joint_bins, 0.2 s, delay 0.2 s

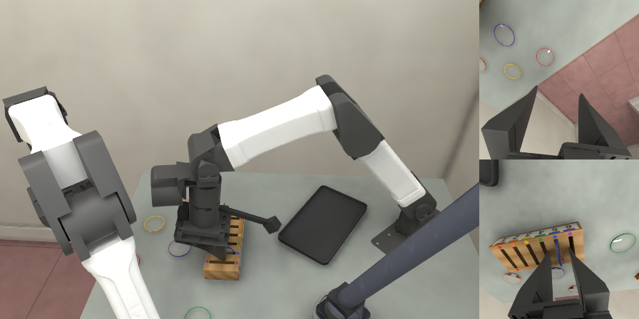R joints 64 39 68 66 93 15, 246 82 47, 9 9 -99, -75 67 -1, 34. L joints 1 23 73 81 90 0, 399 296 133, 4 0 -100, 1 100 0, 75. Camera -194 334 695, 64 -44 -63, -59 -80 -4

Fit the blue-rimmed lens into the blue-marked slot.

128 128 116 142 128 128 116 128 128 128 128 128 128 255
